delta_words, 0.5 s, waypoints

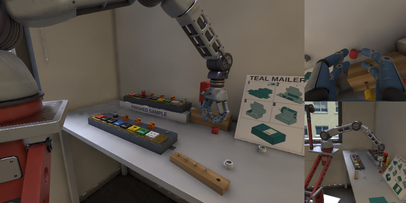R 278 252 640, 0 100 1, -49 0 87, 30, tips 19 -23 146, 18 23 146, -18 22 146, -18 -22 146. Camera 324, 0 25 97, 100 1 0

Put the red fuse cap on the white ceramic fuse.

R right 14 down 51 ccw 3 close 1t500501500i500500500m500500500r500501500
